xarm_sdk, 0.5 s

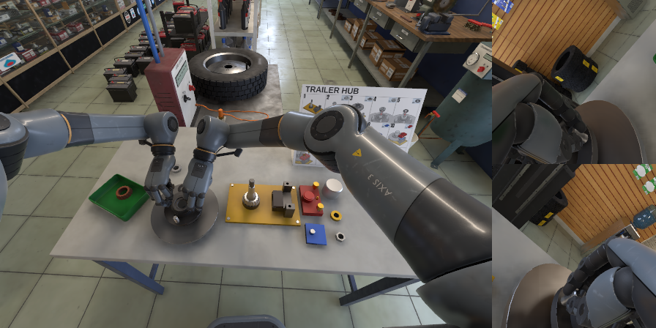R 449 129 942, -15 24 -96, -96 20 20, 0, tips 13 43 121, 25 59 125, 6 56 123, -14 43 56. L 468 227 942, -23 -16 -96, 96 -20 -19, 0, tips 13 -41 122, 24 -57 126, 6 -55 123, -14 -43 56. Head -2 49. Camera 134 0 1479, 66 -3 -75, -4 -100 0
right.set_servo_cartesian([449.1, 128.8, 941.5, 168.0, 11.4, -104.2])
right.set_gripper_position(0)
right.move_thumb(13.2, 43.0, 120.8)
right.move_index(24.6, 58.7, 124.7)
right.move_middle(5.6, 56.2, 122.8)
right.move_ring(-13.6, 42.8, 56.3)
left.set_servo_cartesian([468.1, 227.0, 941.8, -168.7, 11.3, 80.3])
left.set_gripper_position(0)
left.move_thumb(13.0, -41.4, 121.7)
left.move_index(24.4, -57.2, 126.1)
left.move_middle(5.6, -55.3, 122.6)
left.move_ring(-13.6, -43.0, 56.4)
head.move(-2.1, 48.7)

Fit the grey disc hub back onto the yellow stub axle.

right.set_servo_cartesian([447.5, 128.0, 1009.3, 167.9, 11.9, -104.4])
right.move_thumb(22.9, 79.7, 98.6)
right.move_index(22.6, 33.3, 113.0)
right.move_middle(5.6, 39.6, 113.1)
right.move_ring(-13.4, 42.7, 56.3)
left.set_servo_cartesian([465.8, 224.5, 1009.7, -168.7, 11.5, 80.3])
left.move_thumb(22.8, -78.6, 99.0)
left.move_index(22.3, -29.7, 112.8)
left.move_middle(5.6, -42.2, 114.5)
left.move_ring(-13.4, -42.6, 56.7)
